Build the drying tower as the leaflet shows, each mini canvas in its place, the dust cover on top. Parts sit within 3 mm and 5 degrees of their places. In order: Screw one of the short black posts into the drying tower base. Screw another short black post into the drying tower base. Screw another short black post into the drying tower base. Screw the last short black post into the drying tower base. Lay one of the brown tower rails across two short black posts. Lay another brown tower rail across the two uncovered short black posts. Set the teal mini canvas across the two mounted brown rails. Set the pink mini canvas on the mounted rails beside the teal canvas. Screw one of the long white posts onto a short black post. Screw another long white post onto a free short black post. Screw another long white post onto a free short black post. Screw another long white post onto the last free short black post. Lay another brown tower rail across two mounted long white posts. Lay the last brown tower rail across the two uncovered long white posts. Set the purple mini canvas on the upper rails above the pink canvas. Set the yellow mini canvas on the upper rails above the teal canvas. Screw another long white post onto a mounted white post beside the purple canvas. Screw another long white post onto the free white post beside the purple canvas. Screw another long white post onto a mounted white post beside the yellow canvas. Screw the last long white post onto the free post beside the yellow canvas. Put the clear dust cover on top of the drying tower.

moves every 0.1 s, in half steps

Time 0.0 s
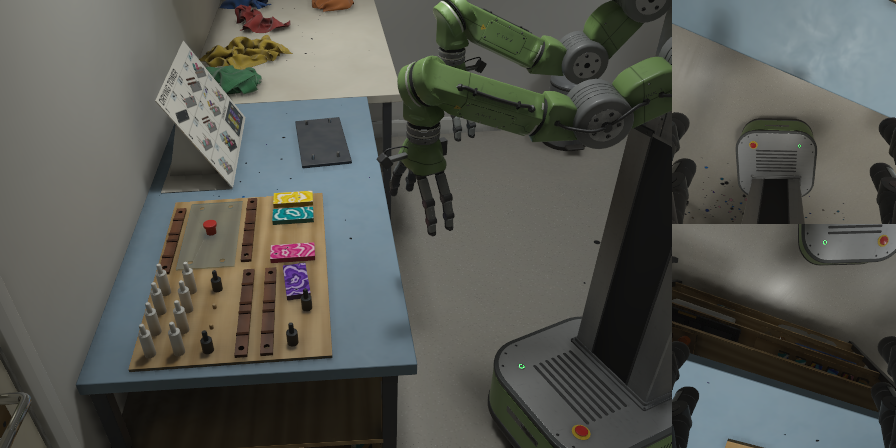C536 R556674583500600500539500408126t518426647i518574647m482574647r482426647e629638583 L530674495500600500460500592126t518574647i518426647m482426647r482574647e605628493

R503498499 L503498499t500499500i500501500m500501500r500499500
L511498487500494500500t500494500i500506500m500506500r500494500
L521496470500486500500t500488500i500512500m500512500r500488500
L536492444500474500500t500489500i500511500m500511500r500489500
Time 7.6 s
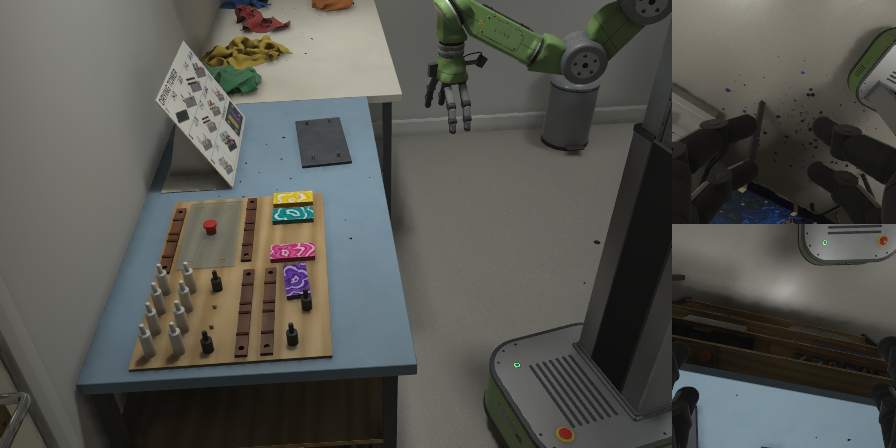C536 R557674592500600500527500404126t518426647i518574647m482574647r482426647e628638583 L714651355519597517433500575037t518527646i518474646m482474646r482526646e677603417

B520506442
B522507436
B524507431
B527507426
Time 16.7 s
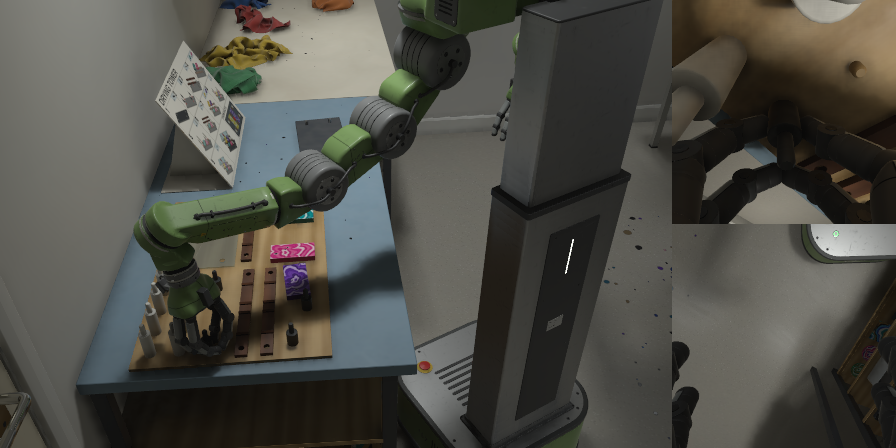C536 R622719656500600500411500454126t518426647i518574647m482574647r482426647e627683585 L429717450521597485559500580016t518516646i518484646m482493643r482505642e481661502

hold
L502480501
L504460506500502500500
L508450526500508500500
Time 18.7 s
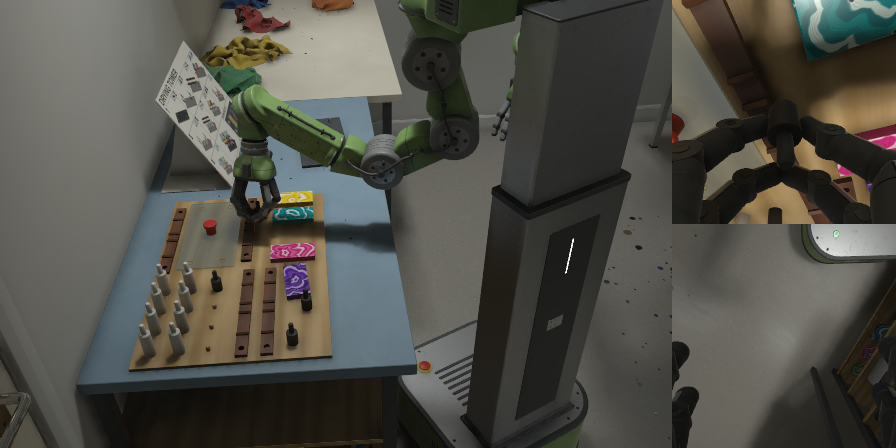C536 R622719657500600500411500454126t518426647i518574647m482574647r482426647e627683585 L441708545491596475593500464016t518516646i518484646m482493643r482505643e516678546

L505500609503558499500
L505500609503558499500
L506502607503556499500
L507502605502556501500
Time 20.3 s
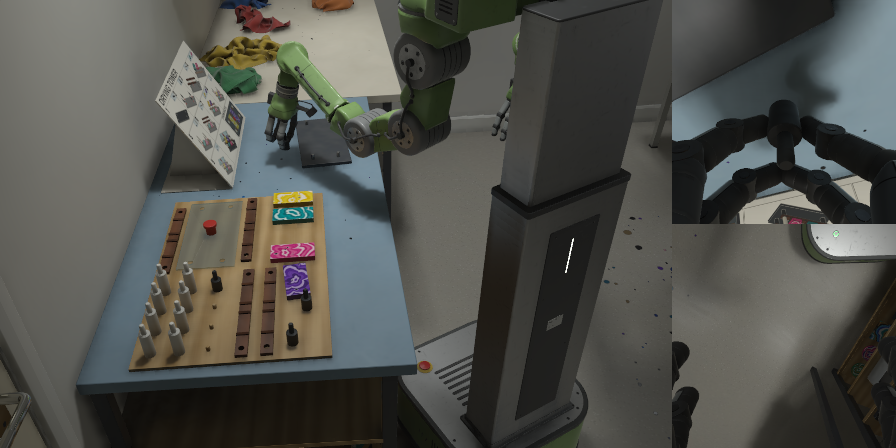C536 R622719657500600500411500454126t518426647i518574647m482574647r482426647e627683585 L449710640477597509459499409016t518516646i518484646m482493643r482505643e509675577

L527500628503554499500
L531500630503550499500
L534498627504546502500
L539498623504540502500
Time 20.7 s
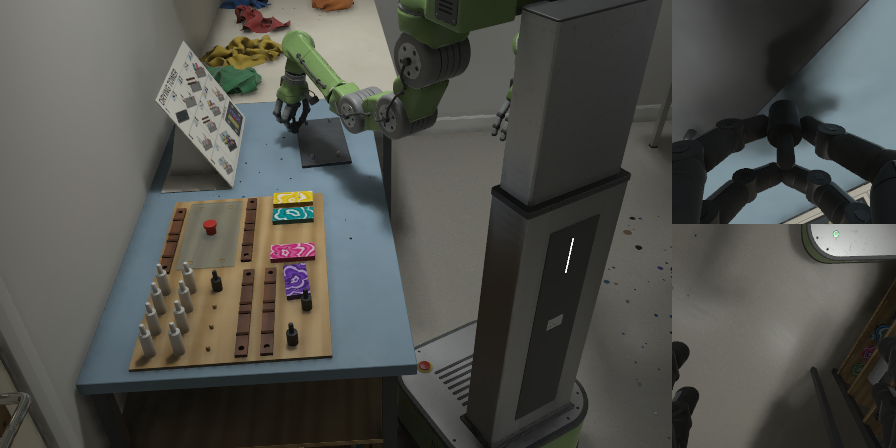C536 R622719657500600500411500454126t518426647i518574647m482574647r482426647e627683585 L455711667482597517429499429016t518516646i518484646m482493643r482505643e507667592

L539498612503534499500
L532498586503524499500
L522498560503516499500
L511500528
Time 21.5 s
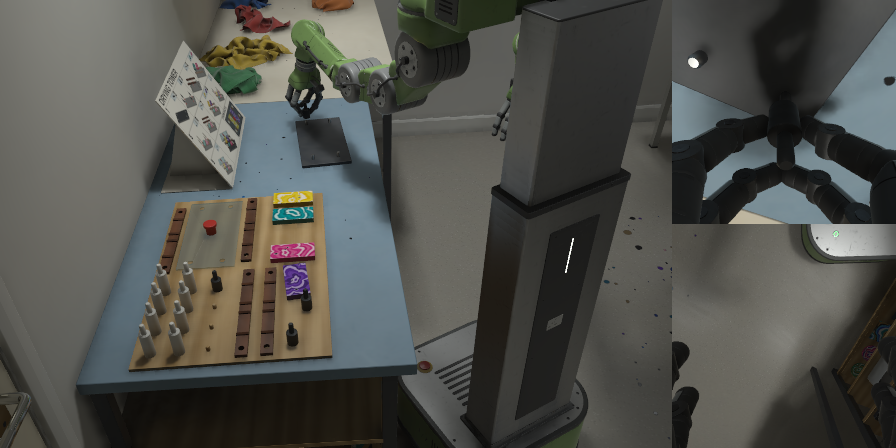C536 R622719657500600500411500454126t518426647i518574647m482574647r482426647e627683585 L463711687486597521416499445016t518516646i518484646m482493643r482505643e507656605

hold
hold
hold
L499498497
L498498495
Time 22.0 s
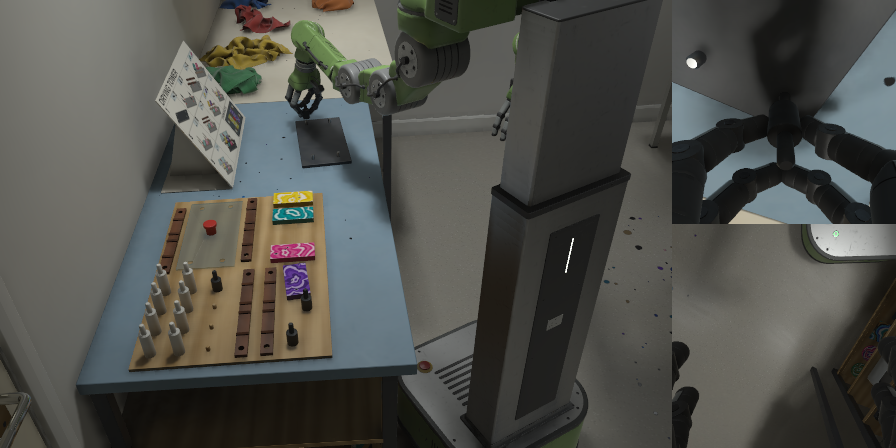C536 R622719657500600500411500454126t518426647i518574647m482574647r482426647e627683585 L463711687486597521416500445016t518516646i518484646m482493643r482505643e507656605

hold
hold
hold
L501502498501500503500
L503506499501498507500
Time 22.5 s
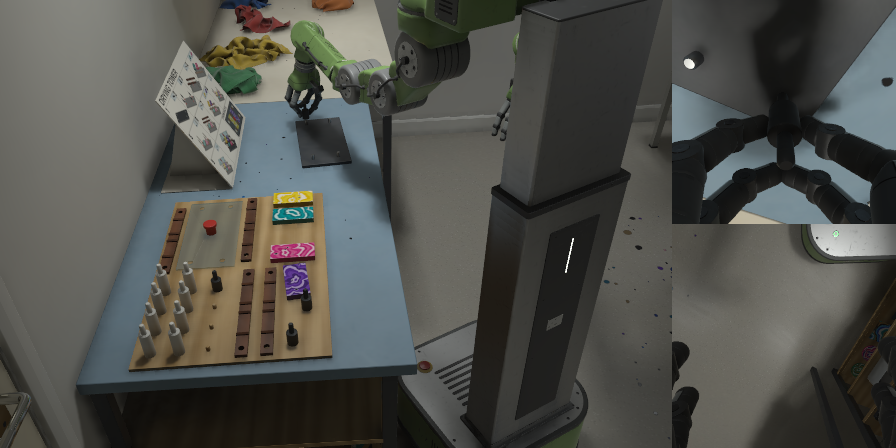C536 R622719657500600500411500454126t518426647i518574647m482574647r482426647e627683585 L462711687485597521416499445016t518516646i518484646m482493643r482505643e507656605

L505508498501498507500
L505508498500500504500
L503508499
L501510498
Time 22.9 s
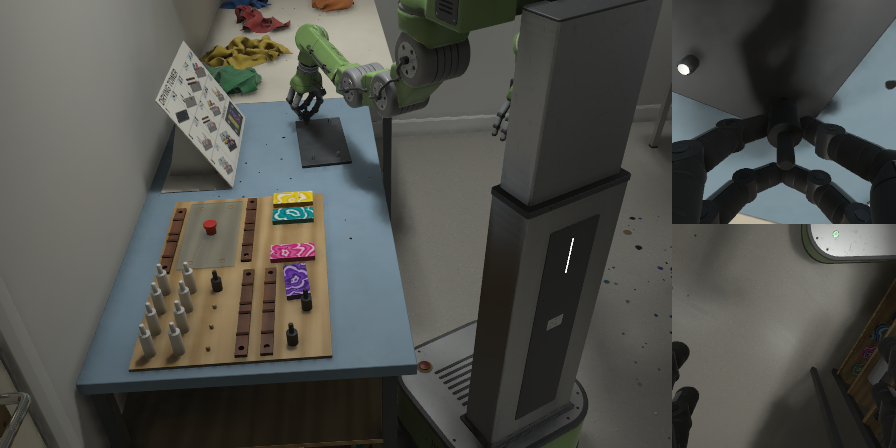C536 R622719657500600500411500454126t518426647i518574647m482574647r482426647e627683585 L463713687481596521417496445016t518516646i518484646m482493643r482505643e508658604

L501510498
L501510498
L501508498
L501508498
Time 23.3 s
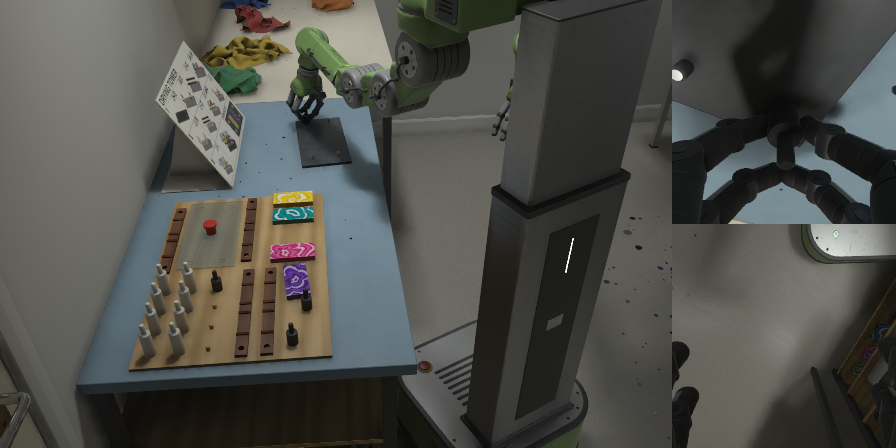C536 R622719657500600500411500454126t518426647i518574647m482574647r482426647e627683585 L463715687482596521417496445016t518516646i518484646m482493643r482505643e508659604

L502508496
hold
hold
hold
L499498497t500495498i500508497m500503499r500497499
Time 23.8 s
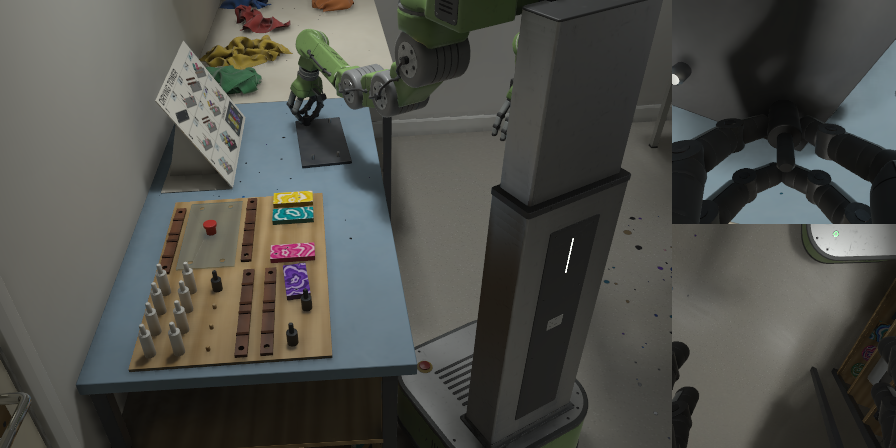C536 R622719657500600500411500454126t518426647i518574647m482574647r482426647e627683585 L463716687482596521417496445016t518516646i518484646m482493643r482505643e508659604

Lt500501500i500501500m500501500r500499500
L499496497i500499500m500499500r500501500
L501492498t500501500i500498500m500498500r500502500
L501478498t500501500i500498500m500498500r500502500
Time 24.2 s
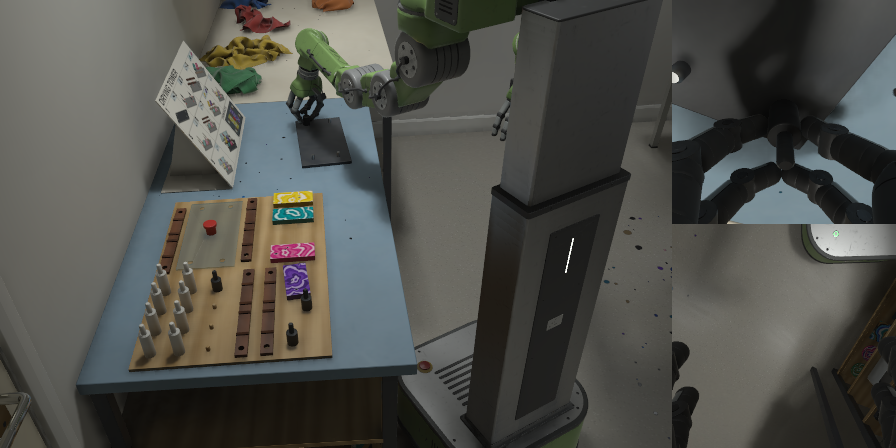C536 R622719657500600500411500454126t518426647i518574647m482574647r482426647e627683585 L463716687482596521417496445020t518518646i518482646m482491643r482507643e508659604

L500460496t500502500i500498500m500497500r500503500
L498446481502498501500t500508500i500492500m500488502r500515502
L493446459500496500500m500486502r500516502
L484460422500492500500m500488502r500514502
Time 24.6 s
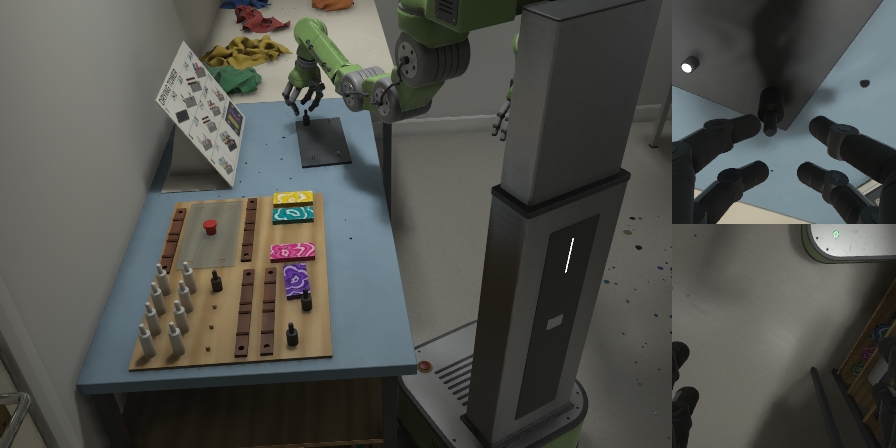C536 R622719657500600500411500454126t518426647i518574647m482574647r482426647e627683585 L462706682481596522418496443034t518525646i518475646m482479645r482520645e508660602

L473476390500488500500
L466492368500486500500m500496501r500504501
L459496363502484501500
L456500361502480501500r500502501
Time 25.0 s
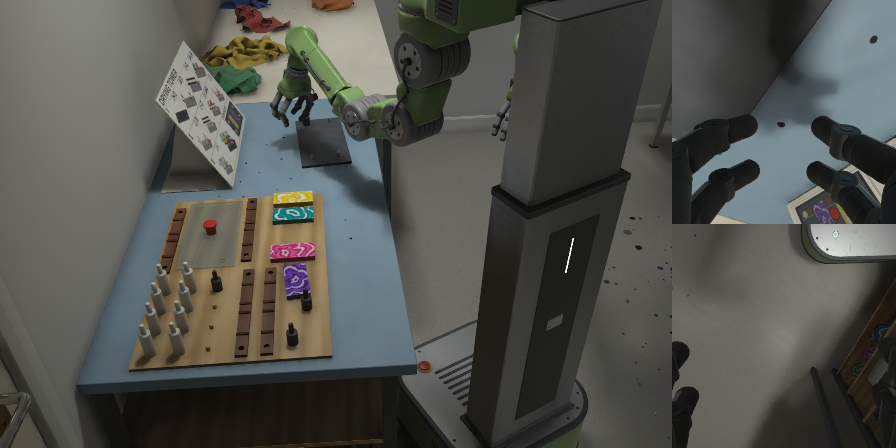C536 R622719657500600500411500454126t518426647i518574647m482574647r482426647e627683585 L455704656478595522424497435037t518526646i518474646m482474646r482525646e509671586

L455500363500478500500
L454500365500478500500
L452500364499476502500
R501500498 L450500363499474502500
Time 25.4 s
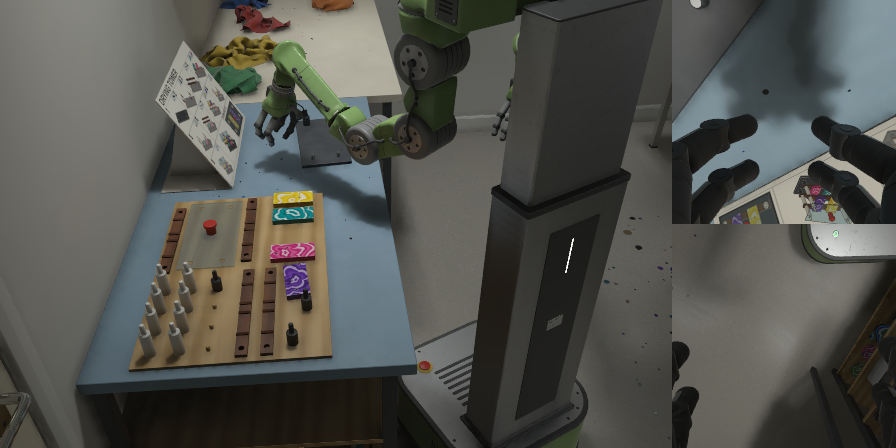C536 R622719657500600500411500454126t518426647i518574647m482574647r482426647e627683585 L446703632475595519434498425037t518526646i518474646m482474646r482526647e511677570

L450498363501474503500
L450498363501474503500
L452500364501474503500
L455500363501472503500
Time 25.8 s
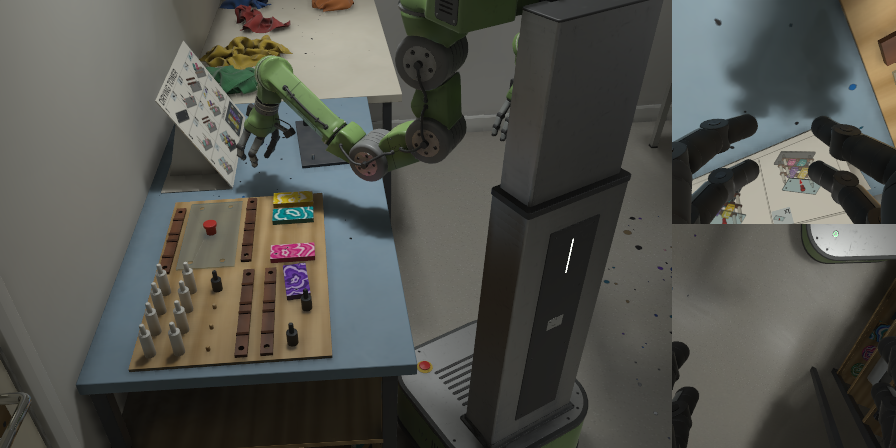C536 R622719657500600500411500454126t518426647i518574647m482574647r482426647e627683585 L436703605470594516448498414037t518526646i518474646m482474646r482526647e512681558

L458500362501472503500
L460500361501472503500
L462498362501472503500
L466498359499474502500
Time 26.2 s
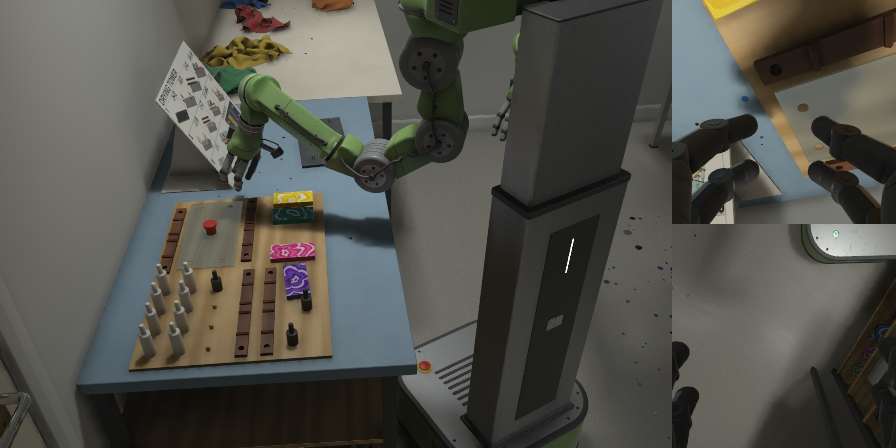C536 R622719657500600500411500454126t518426647i518574647m482574647r482426647e627683585 L427703577466593512466499406037t518526646i518474646m482474646r482526647e513683549

L470498359499474502500
L477500358501474503500
L484500357500476504500
L491498358498476504500
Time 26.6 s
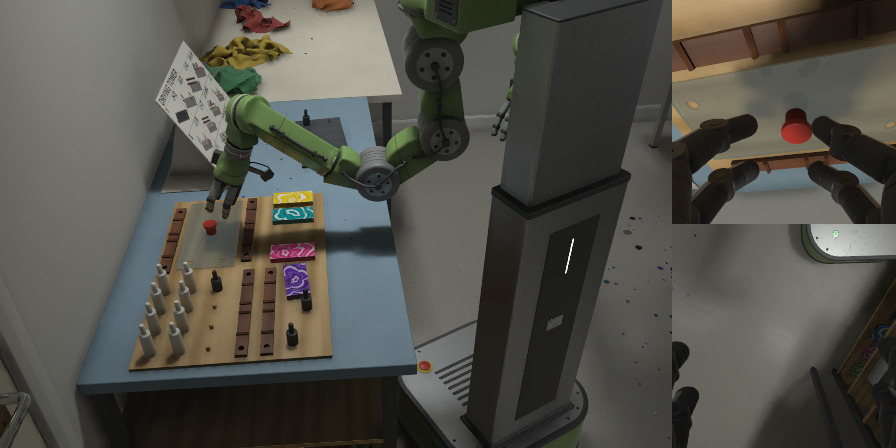C536 R622719657500600500411500454126t518426647i518574647m482574647r482426647e627683585 L421703544462592506484500401037t518526646i518474646m482474646r482526647e512683542

L497496359498478504500
L504496358499478502500e500494462
L510498358499480502500e500494462
L518498365499484502500e502494463
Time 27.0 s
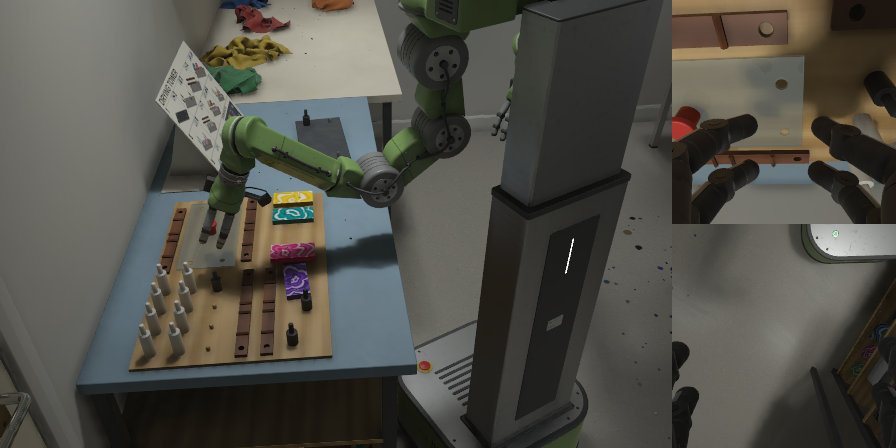C536 R622719657500600500411500454126t518426647i518574647m482574647r482426647e627683585 L422703515460592501499500400037t518526646i518474646m482474646r482526647e512682534

L525500374499486502500e502498463
L523496400499490502500e503498470
L519498429499492502500e501498479
L510498465e503498490
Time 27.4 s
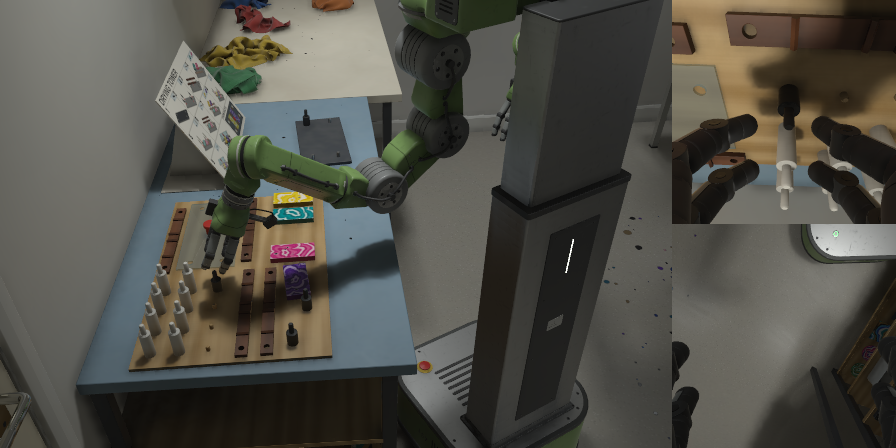C536 R622719656500600500411500454126t518426647i518574647m482574647r482426647e627683585 L426702496459591498505501400037t518526646i518474646m482474646r482526647e512682528

Le501500498
L502498501
hold
hold
hold
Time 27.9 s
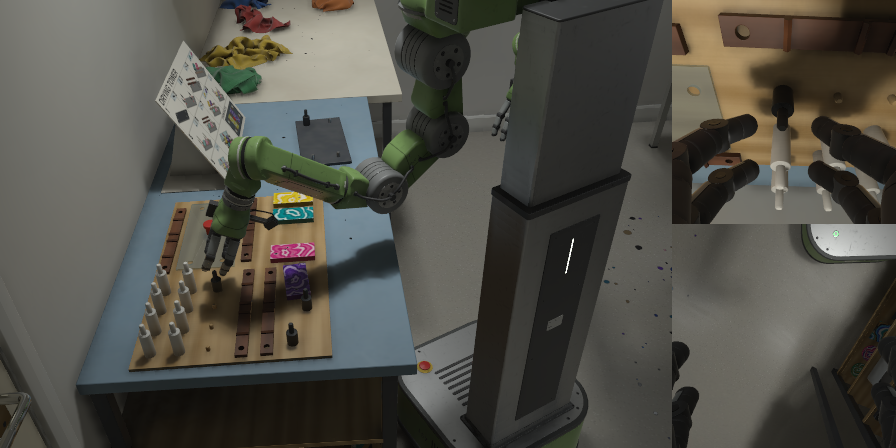C536 R622719657500600500411500454126t518426647i518574647m482574647r482426647e627683585 L426702496459591498506500400037t518526646i518474646m482474646r482526647e512682527

L504498502
hold
hold
hold
L493514501
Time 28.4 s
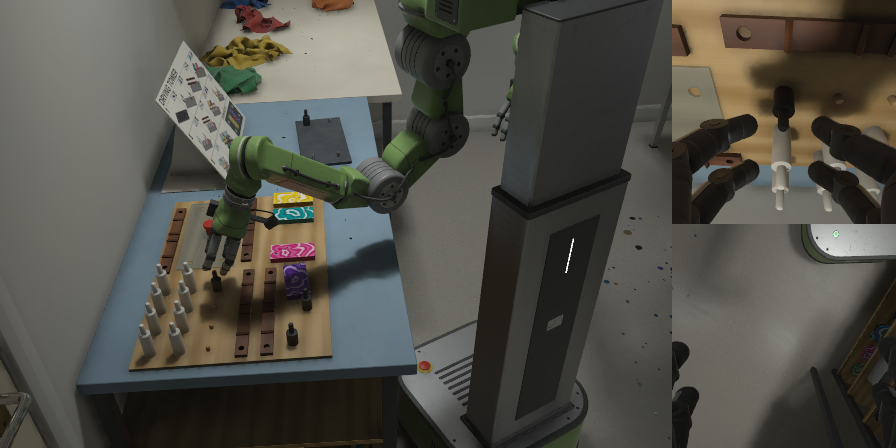C536 R622719656500600500411500454126t518426647i518574647m482574647r482426647e627683585 L426702496459591498506500400037t518526646i518474646m482474646r482526647e512682528

L487530500
L479546501
L476550499
L479548499
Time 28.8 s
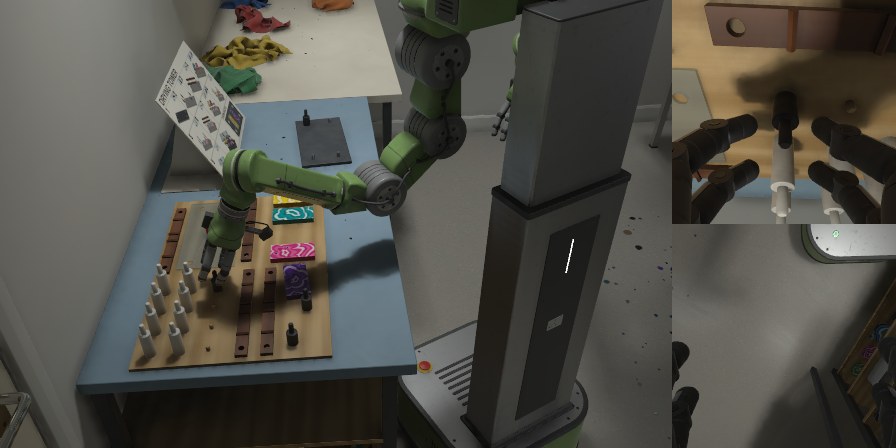C536 R622719656500600500411500454126t518426647i518574647m482574647r482426647e627683585 L422711496460592498505500400037t518526646i518474646m482474646r482526647e511684528

L485538499
L494520499
hold
L503498499
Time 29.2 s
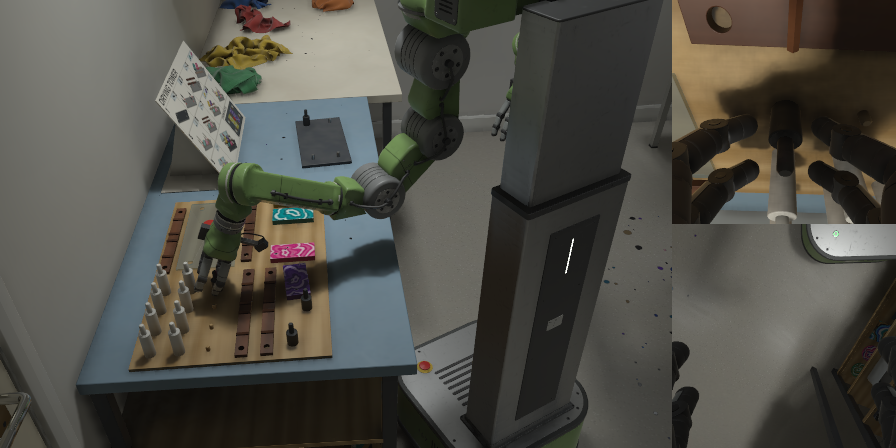C536 R622719656500600500411500454126t518426647i518574647m482574647r482426647e627683585 L420716496460591498505500400037t518526646i518474646m482474646r482526647e511685528

hold
Lt500498500i500502500m500502500r500497500
Lt500492500i500507500m500508500r500491500
Lt500489500i500511500m500511500r500488500
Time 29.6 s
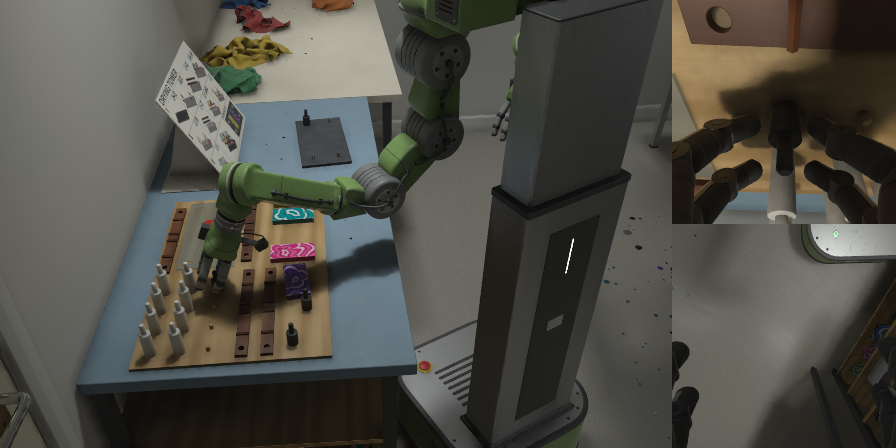C536 R622719656500600500411500454126t518426647i518574647m482574647r482426647e627683585 L420716496459591498506500400028t518521646i518478646m482478646r482521647e511685528

Lt500490500i500511500m500510500r500495500
Lt500496500i500504500m500505500r500494500
Lm500502499r500497499
Lt500494497i500509496m500506497r500491496
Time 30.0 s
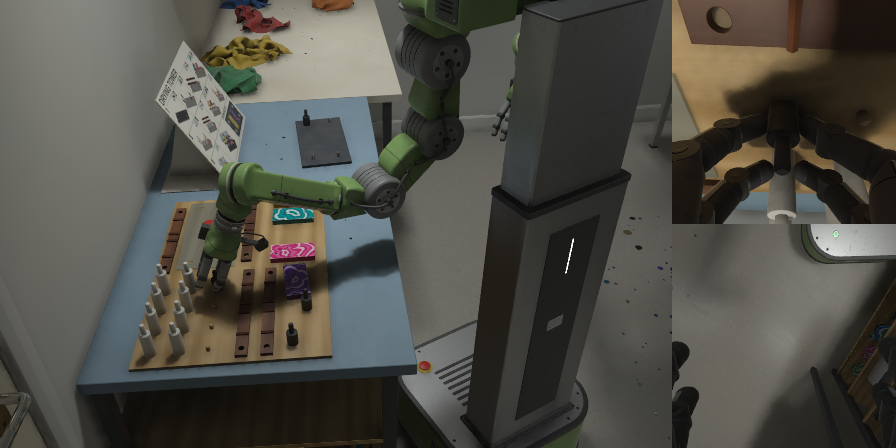C536 R622719656500600500411500454126t518426647i518574647m482574647r482426647e627683585 L420716496459591498506500400019t518517647i518481647m482486646r482514646e511685528

Lt500490496i500516494m500512495r500486494
Lt500489495i500517493m500512495r500487494
Lt500488496i500517494m500509497r500491497
hold
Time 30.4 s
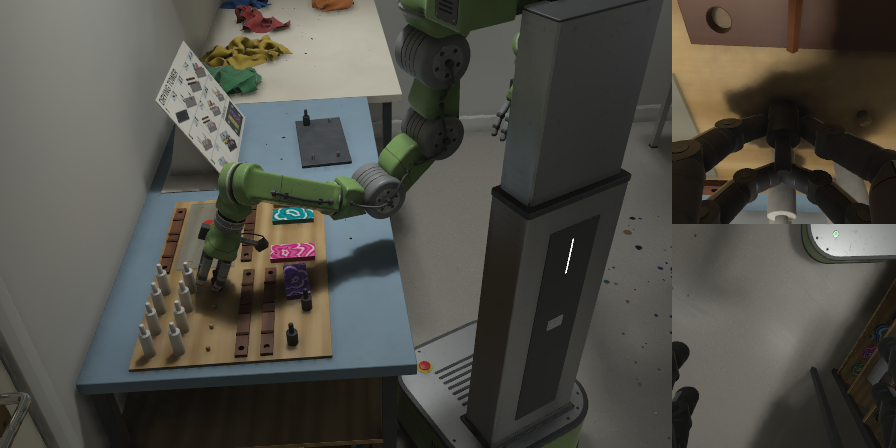C536 R622719656500600500411500454126t518426647i518574647m482574647r482426647e627683585 L420716496459591498506500400017t518516646i518483646m482493643r482505643e511685528

Lt500490497i500514495m500504499r500496499
Lt500494497i500509497m500499500r500500501
L502496501t500495498i500507498m500498501r500502501
L502478501
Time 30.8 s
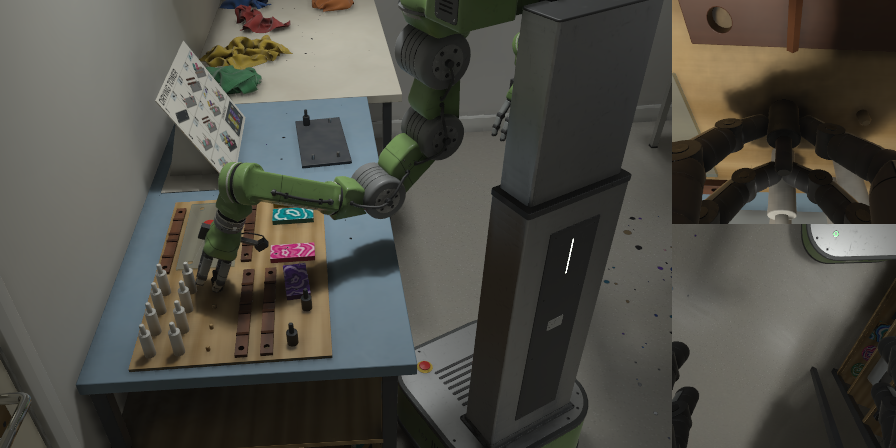C536 R622719656500600500411500454126t518426647i518574647m482574647r482426647e627683585 L420716496460591498506500400018t518516647i518483646m482491644r482507644e511685528

L500458504
L498440523500502500500
L496436549500506500500
L492446585500510500500
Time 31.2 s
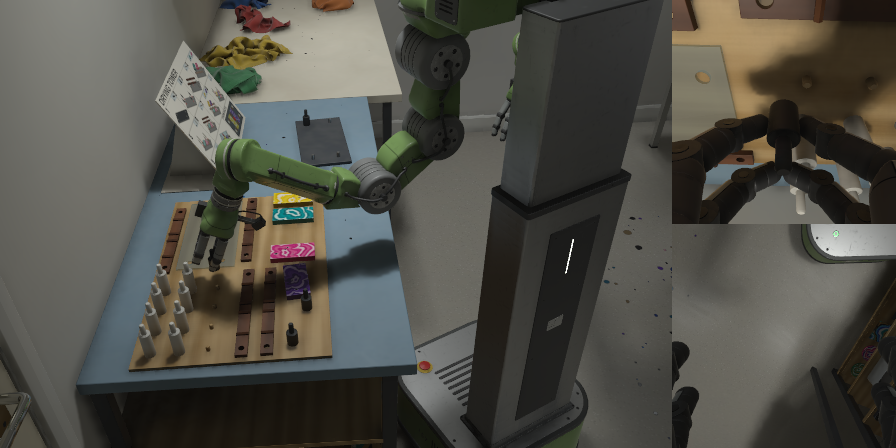C536 R622719656500600500411500454126t518426647i518574647m482574647r482426647e627683585 L419706501459591498504500400018t518516647i518483646m482491644r482507644e509682528

L491464616500512500500t500493497i500509497m500501499r500499499
L495484631500516500500m500502499r500498499
L501494636500520500500
L508502637500522500500i500511496m500502499
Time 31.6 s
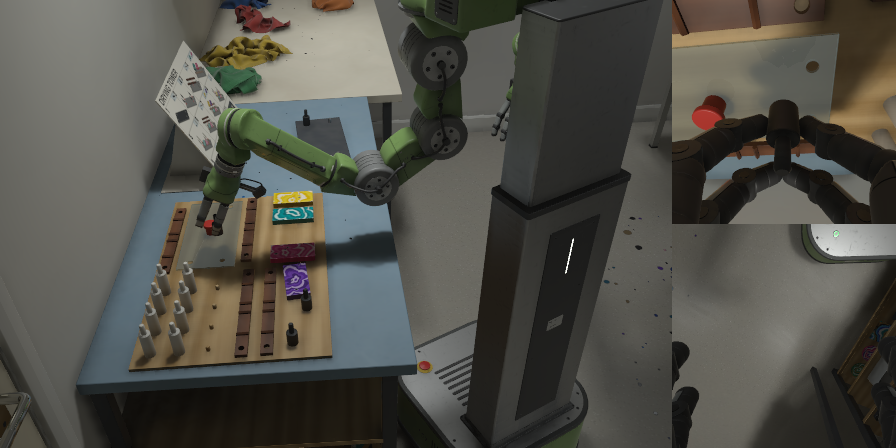C536 R622719657500600500411500454126t518426647i518574647m482574647r482426647e627683585 L418701530459591503491499400017t518516646i518483646m482492644r482507643e509682536

L513504635502522501500t500494498i500508497m500499500r500501500
L518506633503524499500t500493498i500510497m500501500r500499500
L524506631503526499500t500492497i500511496m500503499r500497499
L528506631502526501500t500491496i500513495m500505498r500495498
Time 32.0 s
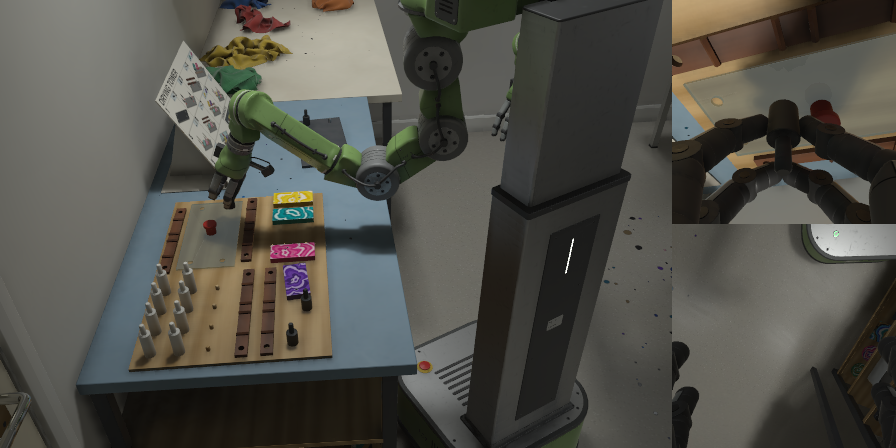C536 R622719657500600500411500454126t518426647i518574647m482574647r482426647e627683585 L422703558461591510475499403017t518516646i518483646m482492644r482506643e512684543

L533506631502526501500t500490496i500515495m500506498r500494498
L538506629501528498500t500489496i500516494m500507497r500493497
L543506627501530498500t500488496i500517494m500507497
L546506626503530499500
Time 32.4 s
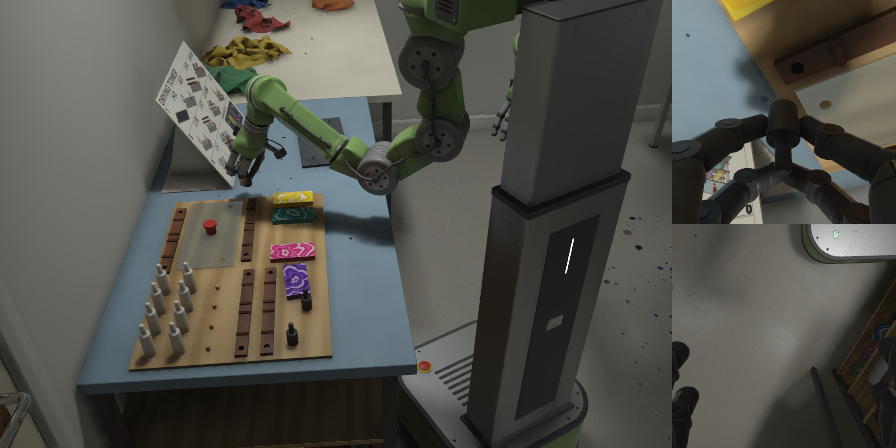C536 R622719657500600500411500454126t518426647i518574647m482574647r482426647e627683585 L430704585464592517456499410016t518515646i518483646m482493643r482505643e515685549

L549506625502530501500
L551504624502530501500i500516494
L554504623503530499500t500490495i500515494m500506497r500495497
Re500502500 L557504623503528499500t500490496m500505498r500495498e504492533
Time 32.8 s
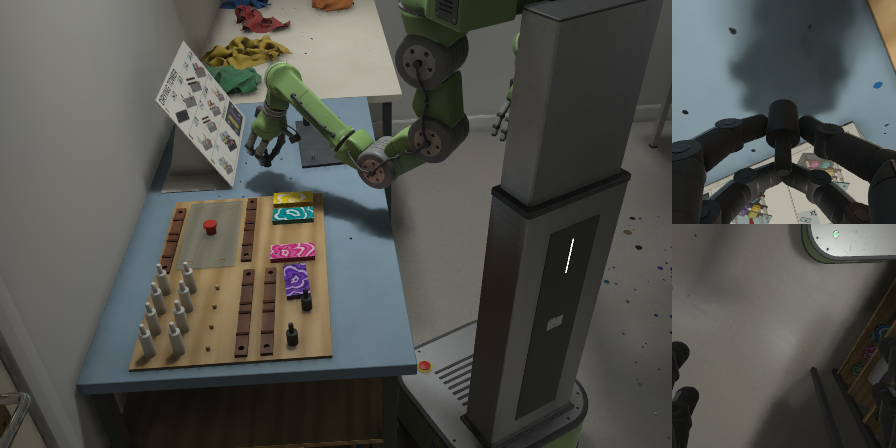C536 R622719657500600500411500454126t518426647i518574647m482574647r482426647e627683585 L441706611468592524439499421016t518515646i518483646m482493643r482505643e516685556

L557506621503528499500i500514495m500504498r500496498
L560504620502528501500t500489496i500516494m500506497r500494497
L561506618502528501500
L563504619503528499500
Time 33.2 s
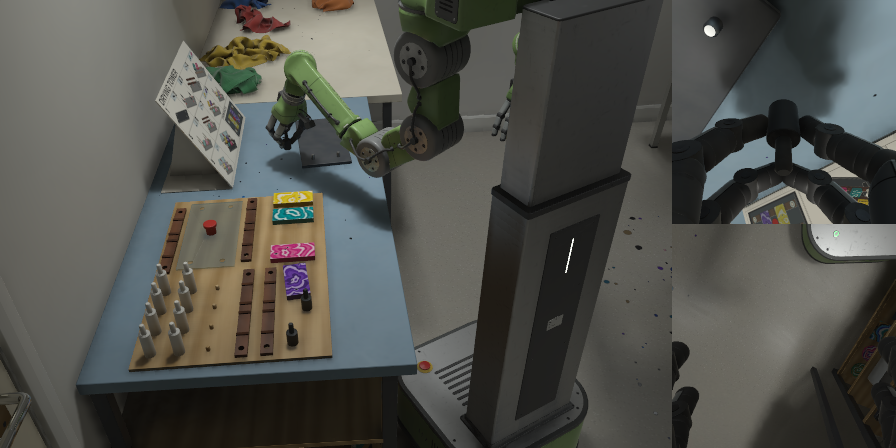C536 R622719657500600500411500454126t518426647i518574647m482574647r482426647e627684585 L453707636473592530424499435016t518515646i518483646m482493643r482505643e517683565

L563506619501526498500
L563504619501524498500
L563504619503524499500
L563504619502522501500
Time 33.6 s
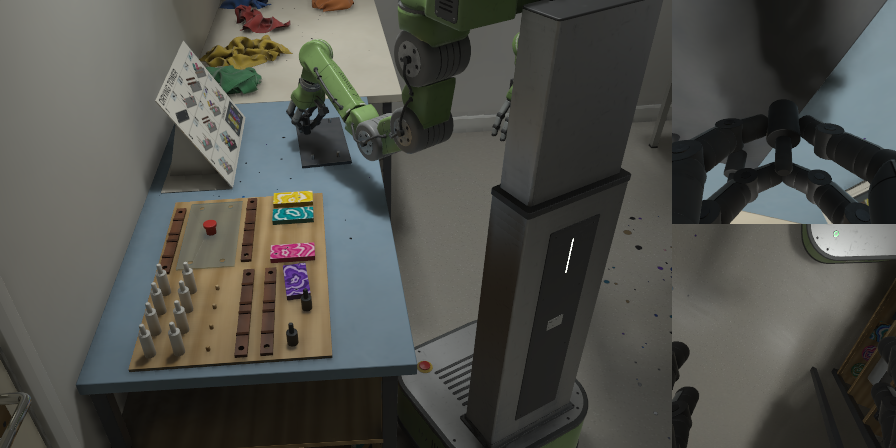C536 R622719657500600500411500454126t518426647i518574647m482574647r482426647e627684585 L467709661479592534414500448016t518515646i518483646m482493643r482505643e516679577

L561504618502520501500
L558504614503516499500
L553504607503514499500
L542502584503510499500
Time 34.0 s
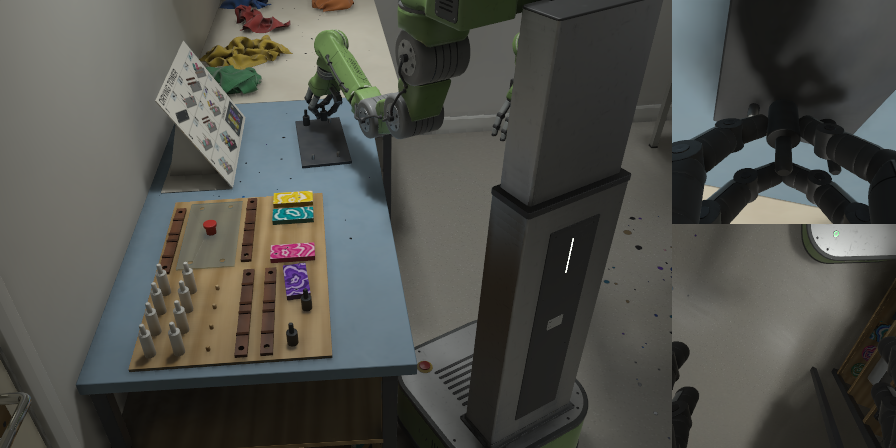C536 R622720657500600500411500454126t518426647i518574647m482574647r482426647e627684585 L477710682483592536410500457016t518515646i518483646m482493643r482505643e517673591

L528500558502508501500
L513498528
hold
L499498497503500499500t500492497i500511496m500501499r500499499
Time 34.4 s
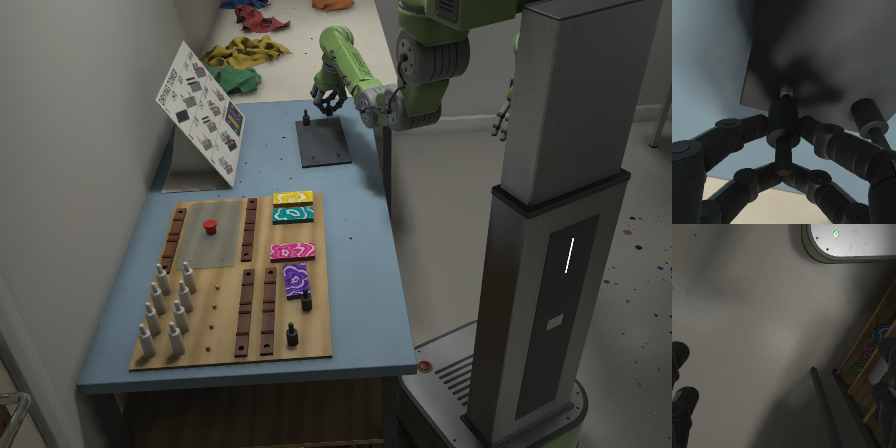C536 R622720657500600500411500454126t518426647i518574647m482574647r482426647e627684585 L481710691484592537408500461016t518515646i518483646m482493643r482505643e518669597

Lt500495498i500507498m500497501r500503501
Lm500498501r500502501
hold
hold
L499498497
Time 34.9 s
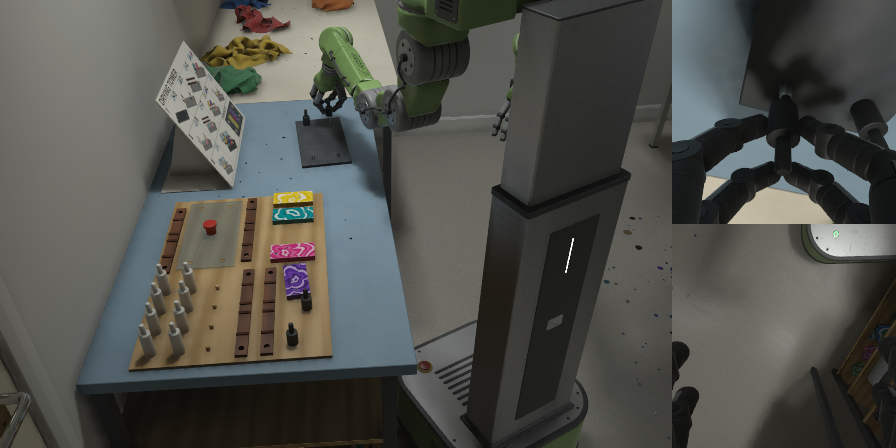C536 R622720657500600500411500454126t518426647i518574647m482574647r482426647e627684585 L481710690484591537408500461017t518516647i518482647m482491644r482508644e518670597

L497498496
hold
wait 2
L502498496
L503500493502500501500
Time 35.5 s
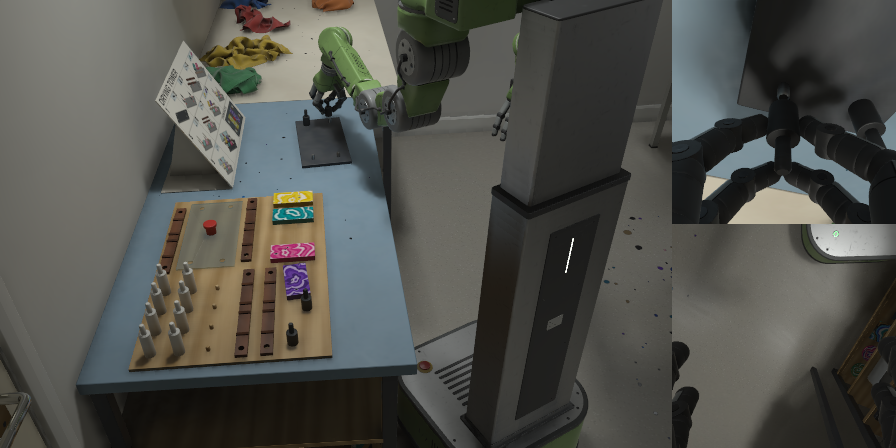C536 R622720657500600500411500454126t518426647i518574647m482574647r482426647e627684585 L481710690484591537408500461017t518516647i518482647m482491644r482508644e518670596

L505502489504500502500
L504504491503500504500
L503506493503500504500
L502508496
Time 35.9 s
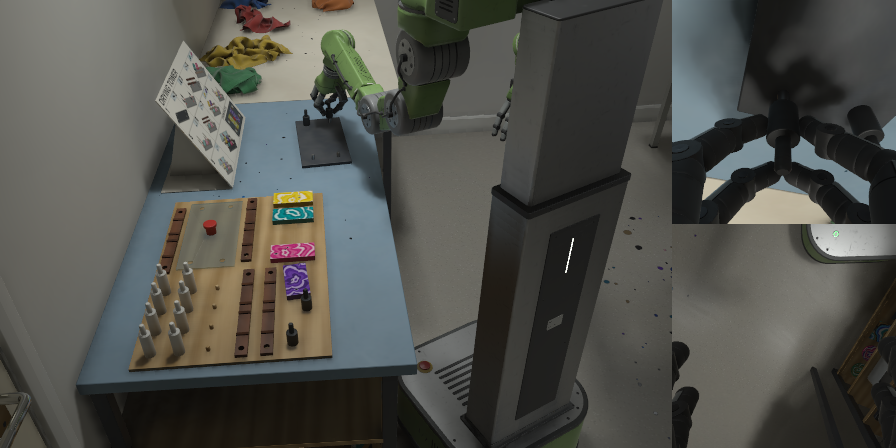C536 R622719657500600500411500454126t518426647i518574647m482574647r482426647e627684585 L482711689483591539408499461017t518516647i518482647m482491644r482508644e519672594

L500510496
L499510497
L499510497
L501508498
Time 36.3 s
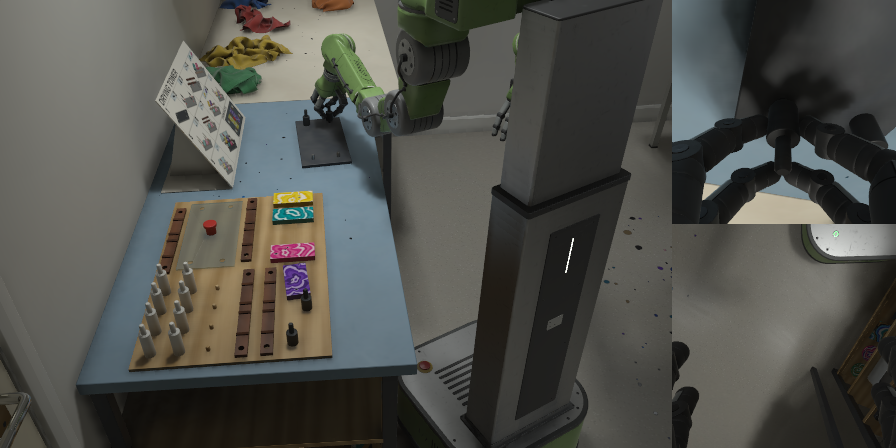C536 R622720657500600500411500454126t518426647i518574647m482574647r482426647e627684585 L482713689482590539408499461017t518516647i518482647m482491644r482508644e519673593

L501508498
L501510498
L501508498
hold
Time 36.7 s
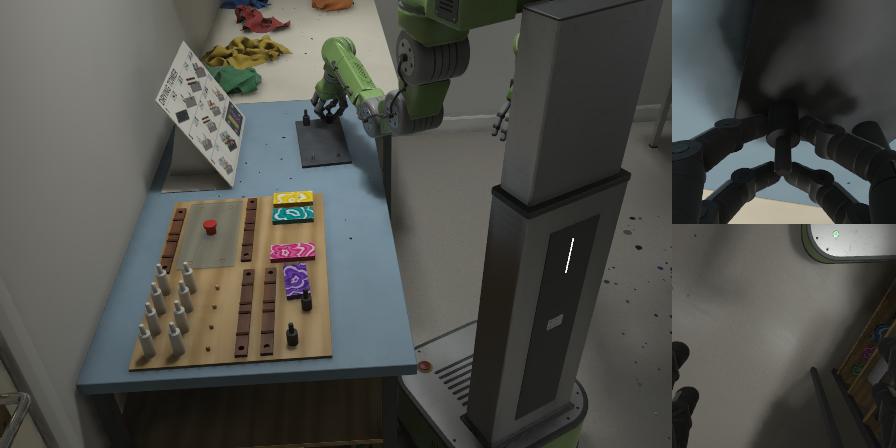C536 R622720657500600500411500454126t518426647i518574647m482574647r482426647e627684585 L482715689482590539408499461017t518516647i518483647m482491644r482508644e519674593

hold
L501498498t500496499i500506498
Lt500499500i500502500
L499496497t500501500i500499500
L499494497i500499500m500498500r500502500
L499478497t500502499i500498499m500497500r500503500
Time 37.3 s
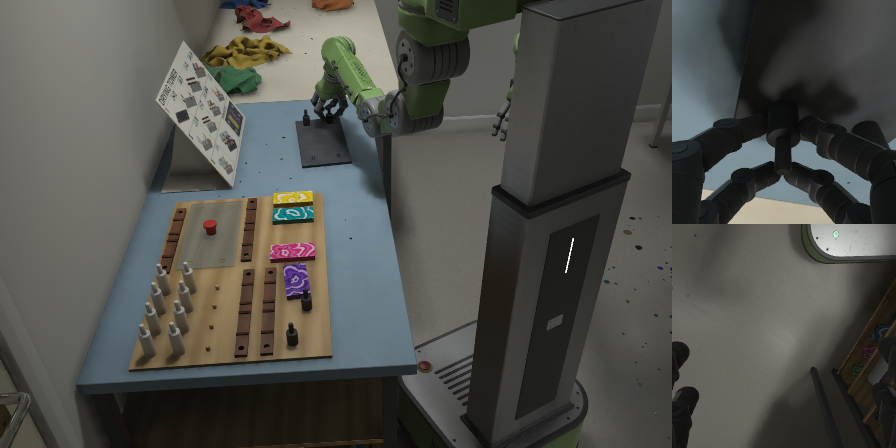C536 R622720657500600500411500454126t518426647i518574647m482574647r482426647e627684585 L482715689482590539408499461021t518517647i518481647m482491644r482508644e519673593

L499460497i500498499m500496500r500504500
L493440488500496500500t500505500i500495500m500492501r500508501
L483430472500492500500t500508501i500492501m500487502r500514502
L461436442500484500500i500495500m500488502r500513502
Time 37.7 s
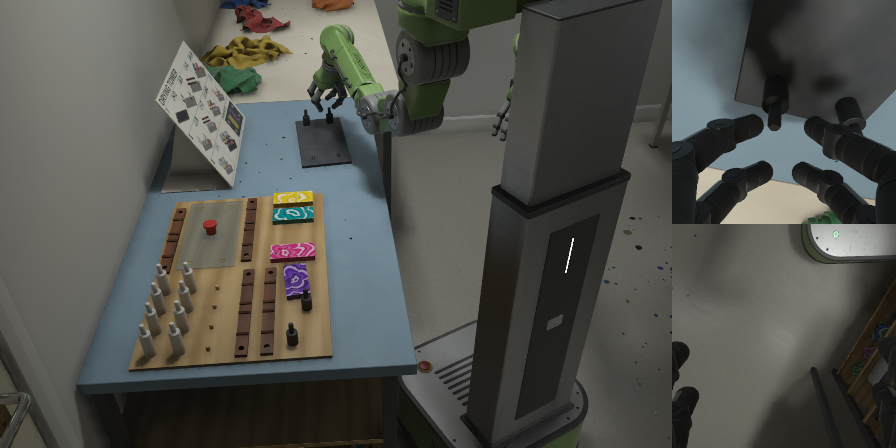C536 R622720657500600500411500454126t518426647i518574647m482574647r482426647e627684585 L480705686481590539409499458030t518523647i518476647m482482645r482517645e519671593

L441452414498474499500t500504500i500497500
L429472395496466498500r500505501
L425486388496460498500m500498500
L427496383496456498500
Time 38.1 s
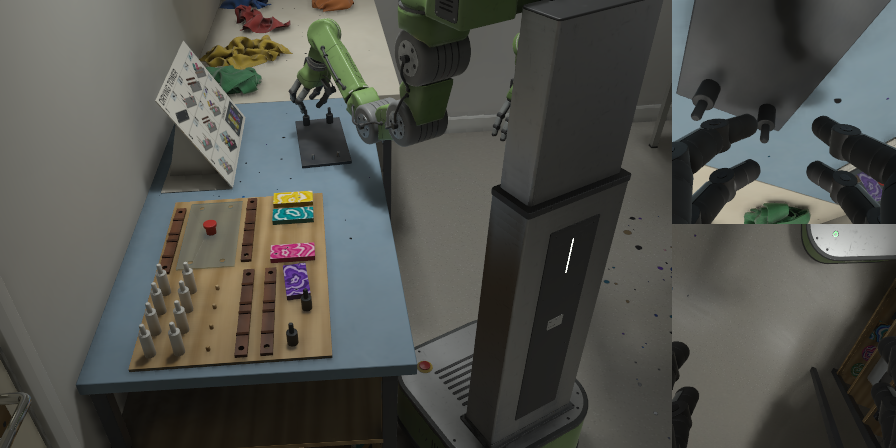C536 R622719657500600500411500454126t518426647i518574647m482574647r482426647e627684585 L467698667474591533420499440037t518527647i518474647m482475646r482526647e516674585

L430500382496452498500
L434504379496448498500
L438504379497446496500
L443504379497444496500
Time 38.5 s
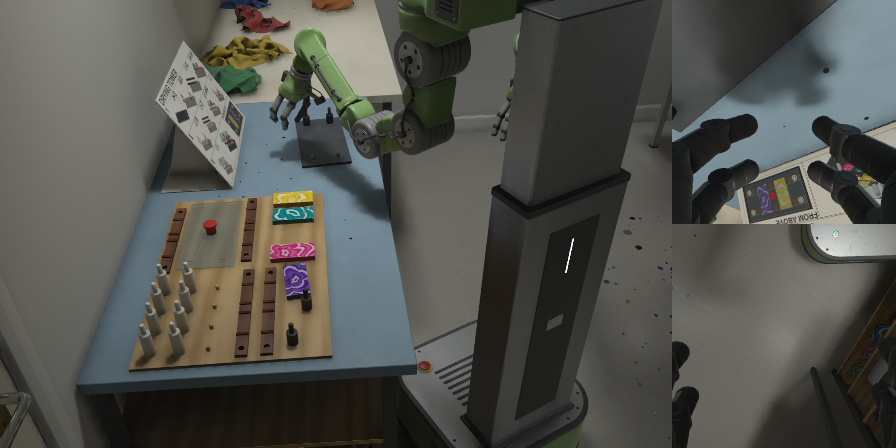C536 R622720657500600500411500454126t518426647i518574647m482574647r482426647e627684585 L453698643466592522446500416037t518527647i518474647m482474646r482526647e514678575

L444502380496442498500
L451504381496442498500
L457502382497442496500
L463504383497442496500
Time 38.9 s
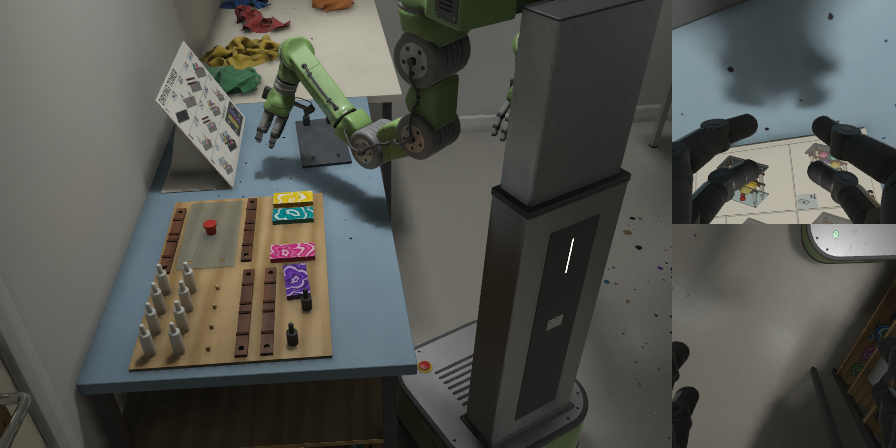C536 R622719657500600500411500454126t518426647i518574647m482574647r482426647e627684585 L443699619463593507483500402037t518527647i518474647m482474646r482526647e513679567

L465502383499442497500
L471502384499442497500
L475502386499440497500
L482504385499440497500
